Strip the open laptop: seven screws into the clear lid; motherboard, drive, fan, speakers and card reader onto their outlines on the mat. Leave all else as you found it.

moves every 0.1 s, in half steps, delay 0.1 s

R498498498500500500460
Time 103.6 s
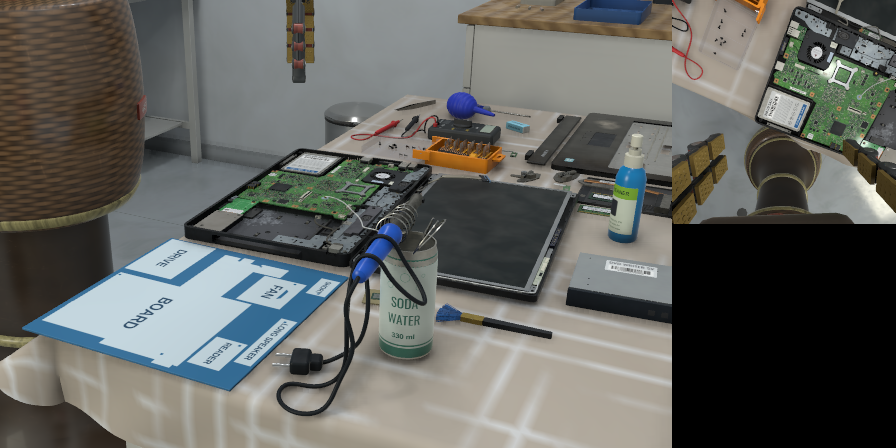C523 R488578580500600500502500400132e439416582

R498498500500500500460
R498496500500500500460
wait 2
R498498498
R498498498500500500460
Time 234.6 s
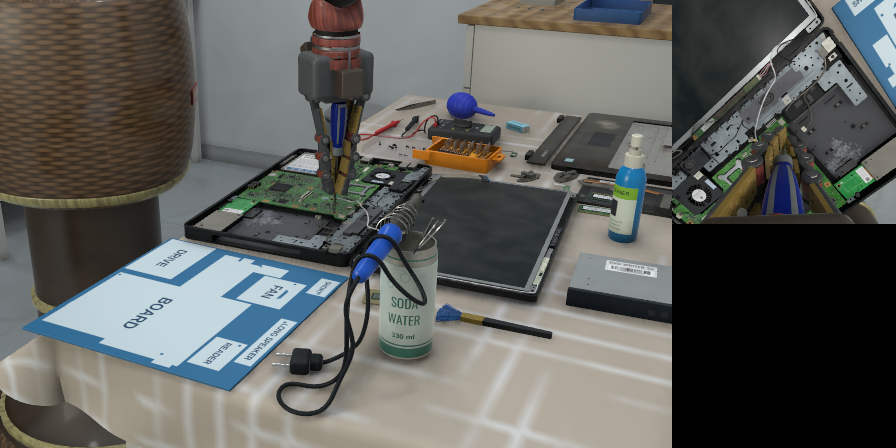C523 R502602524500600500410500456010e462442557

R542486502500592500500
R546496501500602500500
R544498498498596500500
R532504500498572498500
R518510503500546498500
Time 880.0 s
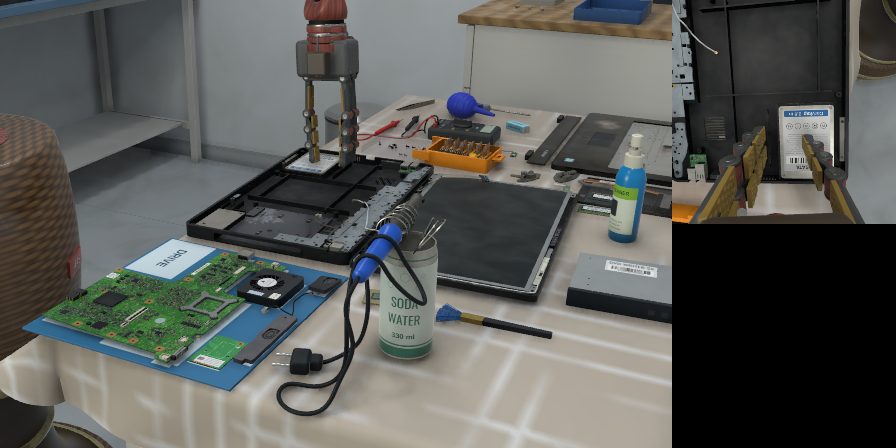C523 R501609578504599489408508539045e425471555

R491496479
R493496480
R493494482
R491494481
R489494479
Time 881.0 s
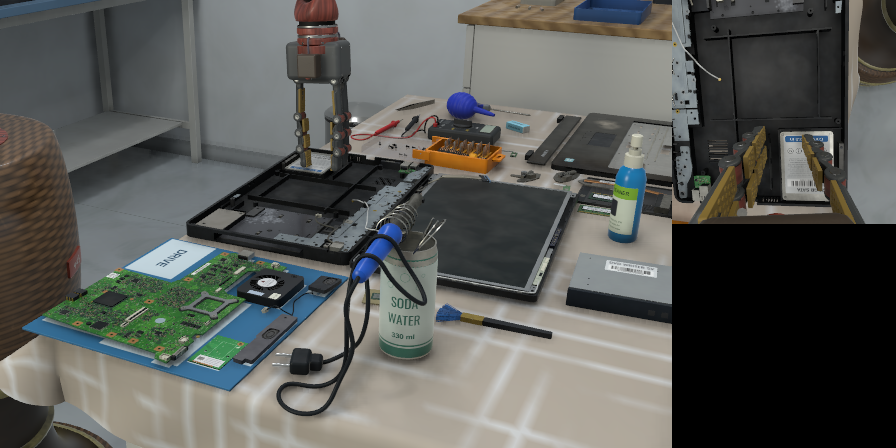C523 R497609570504599489408508539045e422469551

R496458498502466498500
R496460500504440496500
R496482500504418496500
R496496502504406498500
R498496502506404498500
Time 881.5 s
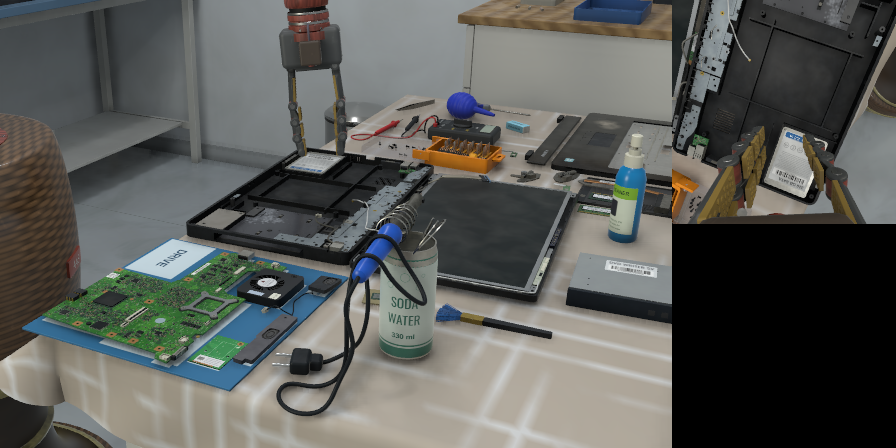C523 R497603570511599496402511485050e416463547

R496496502508402498500
R494496500508402500500
R494496502506404500500
R496500502506410502500
R498512500504432502500
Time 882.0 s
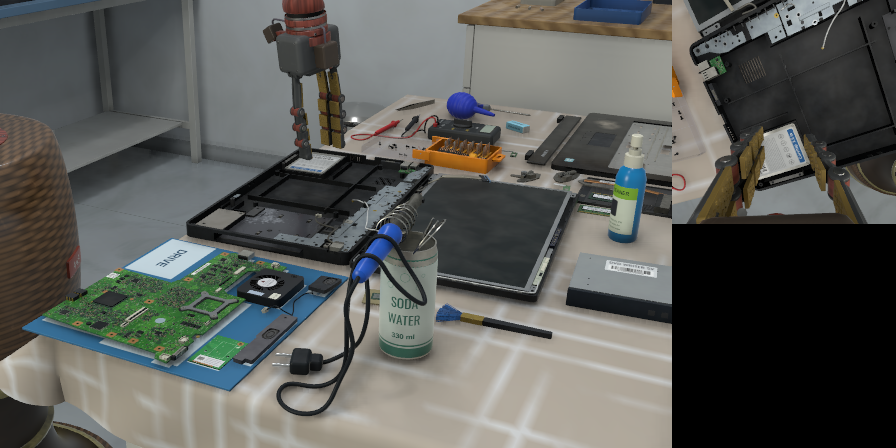C523 R496603571508599510444513418050e417463544

R500522498502458500500
R498520496502482500500
R498506498
hold
hold
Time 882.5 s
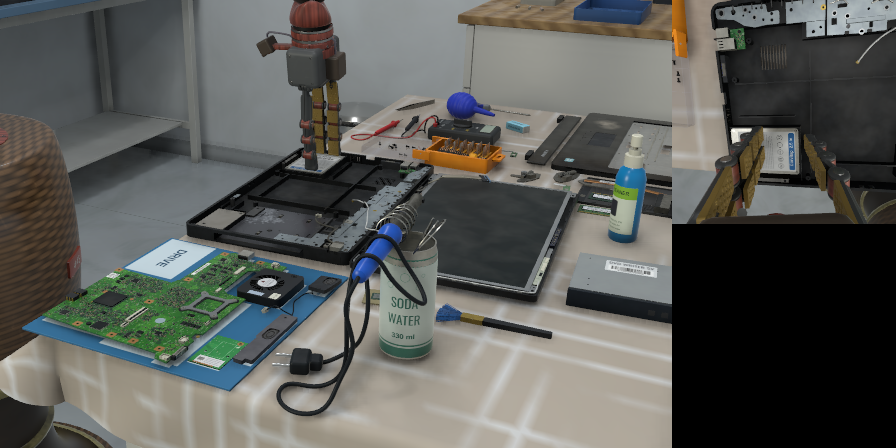C523 R496607571506599513461514409050e420465543

hold
R479500509
R463504516
R459508518
R473508513
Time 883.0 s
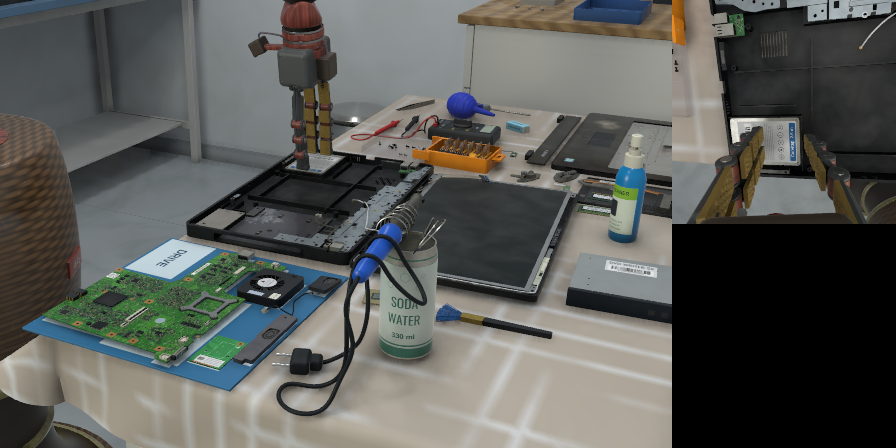C523 R492608574506599513461514409050e418464544

R488506505
Re502514504
hold
hold
hold
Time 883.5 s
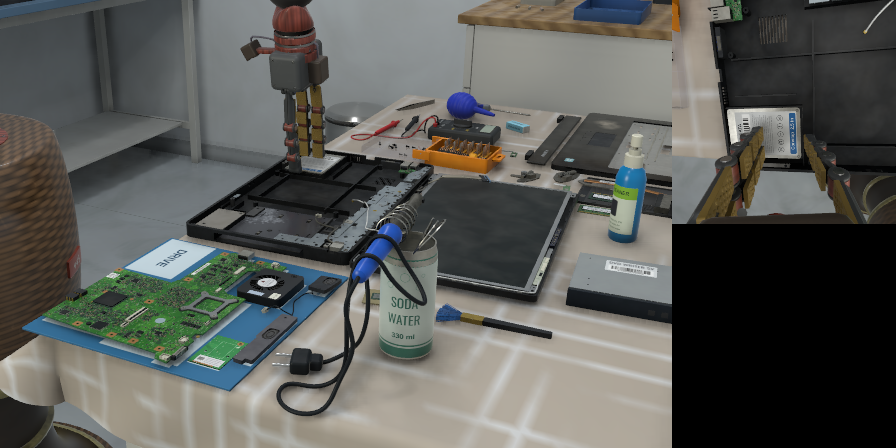C523 R490609575506599513461514409050e417465545

R500500500498498500500
R500504500
hold
hold
hold
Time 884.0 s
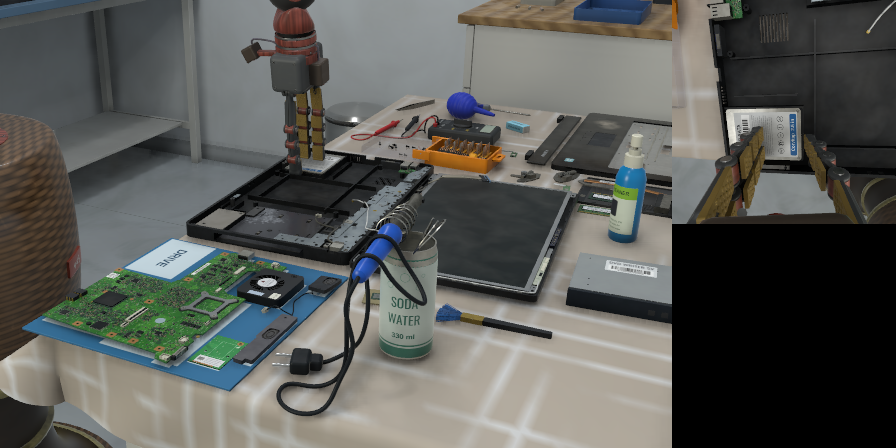C523 R490610575505599512461513409050e418465545

hold
hold
R498496502
R500496502
R500496502
hold
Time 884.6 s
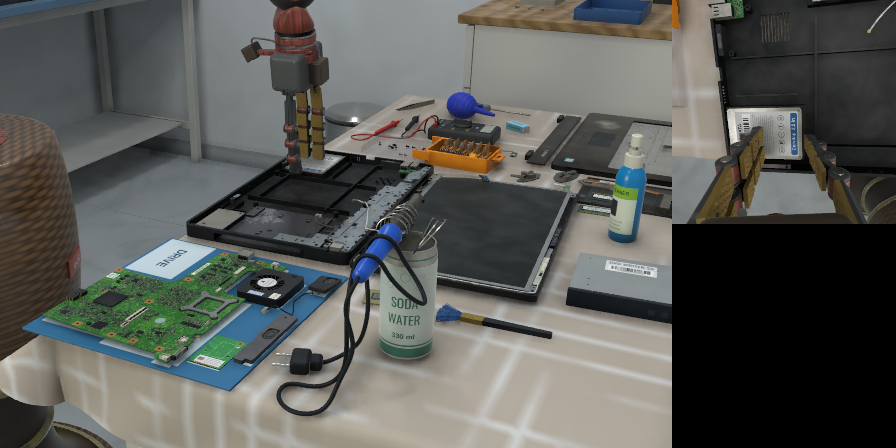C523 R490610576505599512461513409051e418465546

hold
R500492500
R500488502
R500486502
R500486500
R498486500
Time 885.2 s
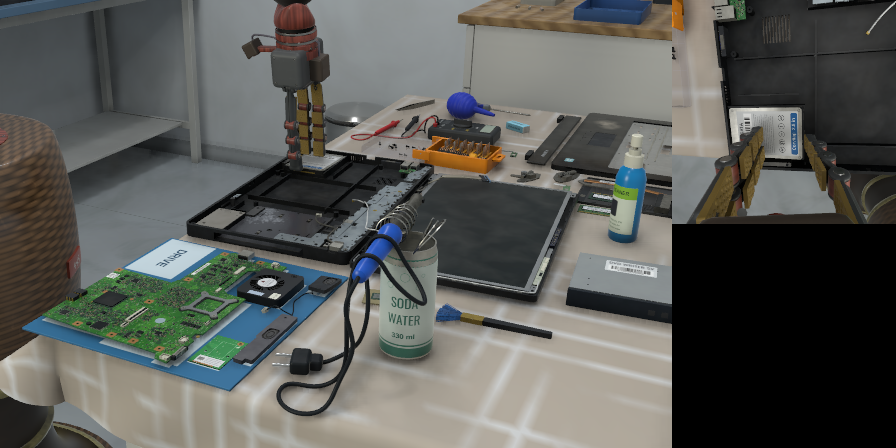C523 R490609576505599512461513409051e417465546

R498486502
R494490502
R490496499
R488498499
R488500499
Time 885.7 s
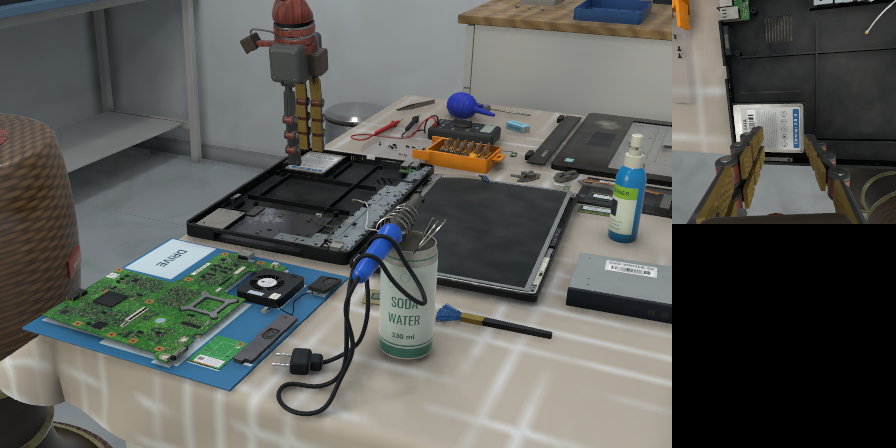C523 R489607577506599512461513409050e415463545

R492502500
R496504496
R496502492
R495498490
R494496492
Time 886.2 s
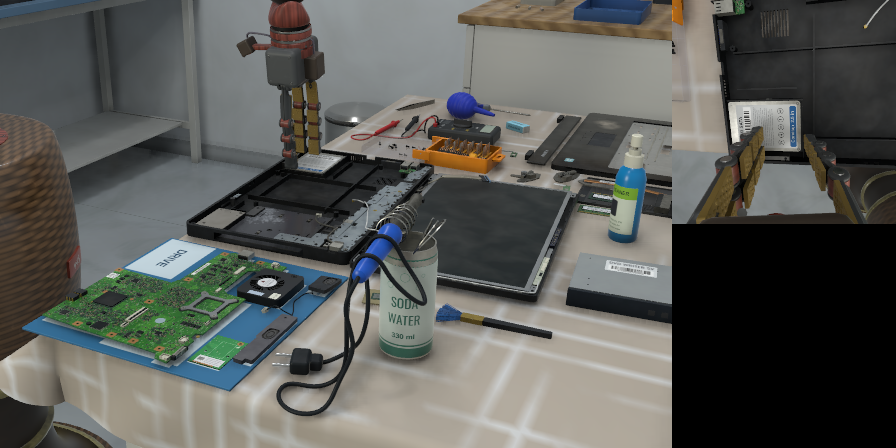C523 R488608576505599512461513409050e415464545

hold
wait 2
R502500500
R504504502
R504508504
R502506502
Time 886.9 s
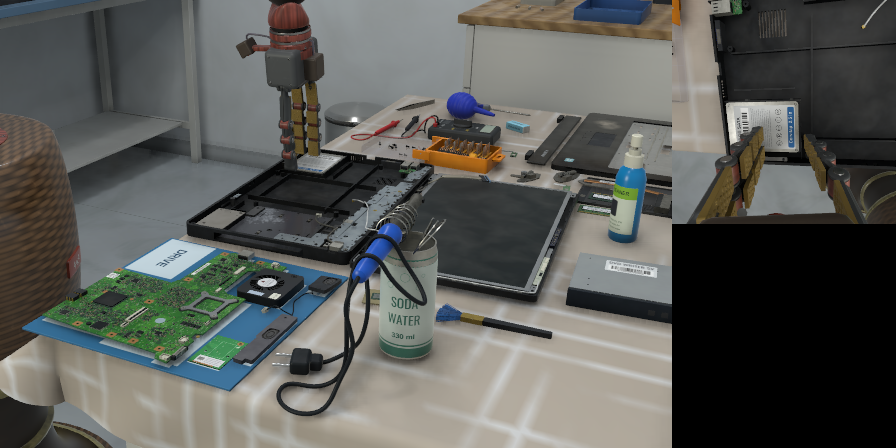C523 R488609576506599512461513409050e416464546

R500502502
R500498502
hold
hold
R498494502
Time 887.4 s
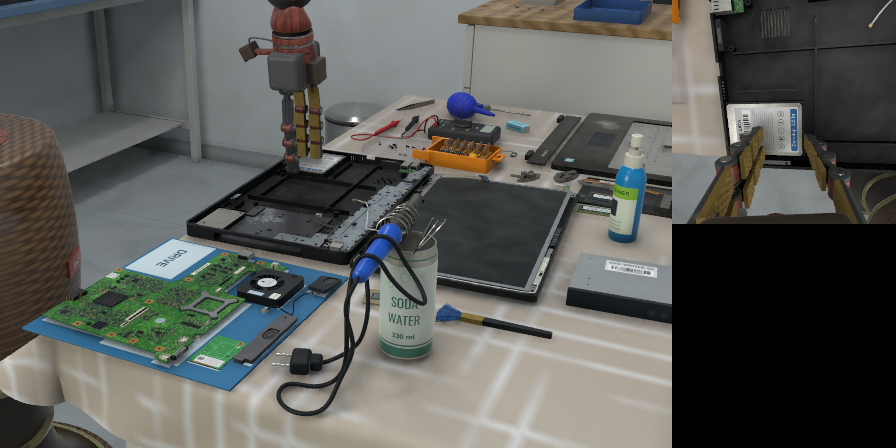C523 R489610576505599512461513409051e417465546

R500492502
R500488502
R500484502
R500480502
R500482502
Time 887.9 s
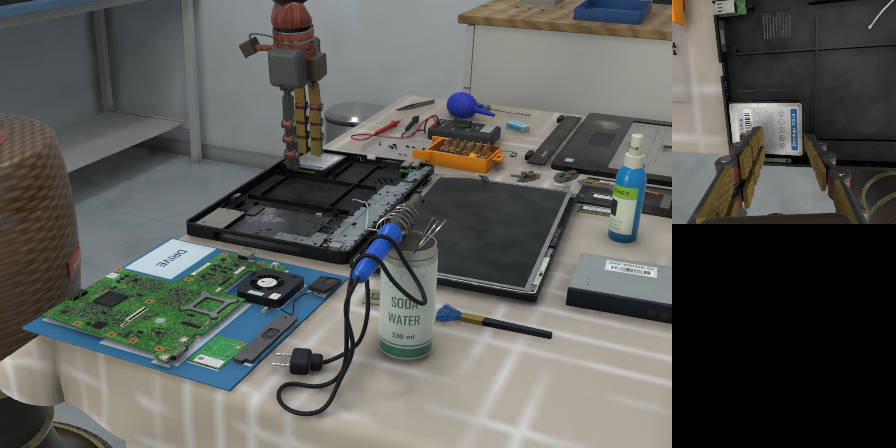C523 R489608577505599512461513409051e416464546

R500488500
hold
hold
R496496500
R492496502
R490496503
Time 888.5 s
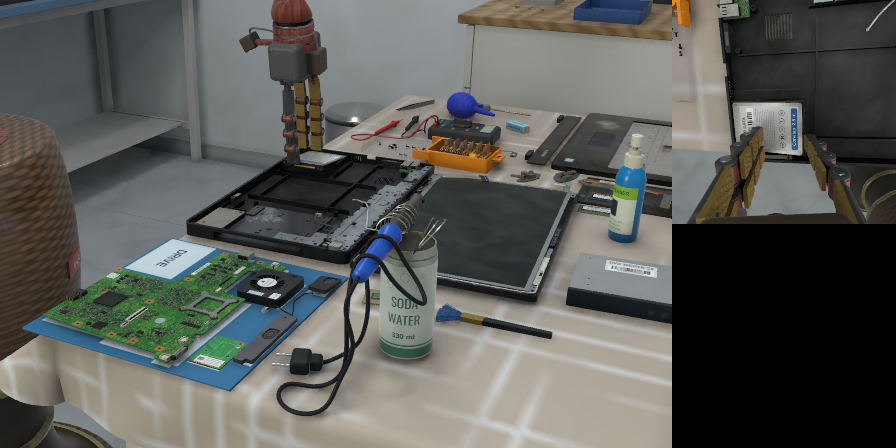C523 R489607577505599512461513409051e415463546

R490498503
R492498502
hold
hold
hold
R504492496498502502540
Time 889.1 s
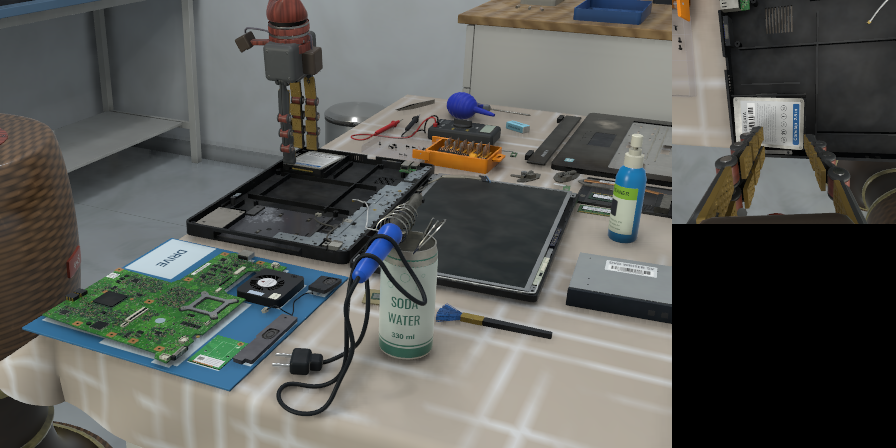C523 R487607578506599512461513409050e414463546

R510490497494502504540
R516492497490500503540
R516500495488500505540
R518500495486500505540
R518502495486502505540
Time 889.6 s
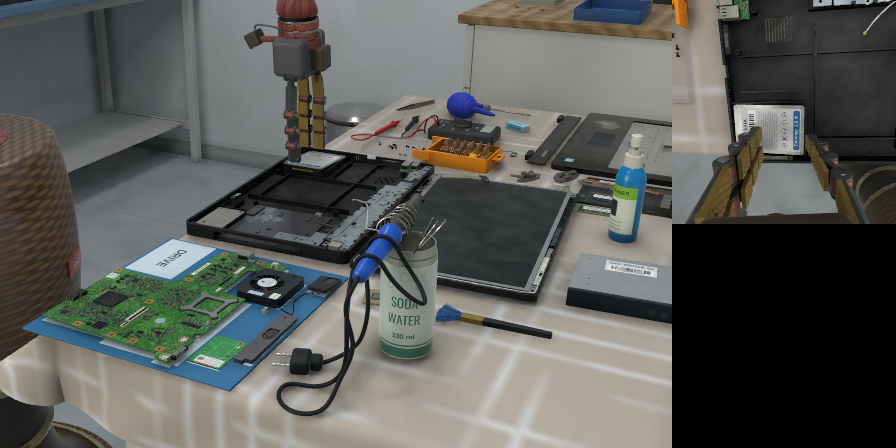C523 R491606577502600505460505408061e419465549

R512498497492500502540
R502498498498500500536
R498496498500500500500
hold
hold
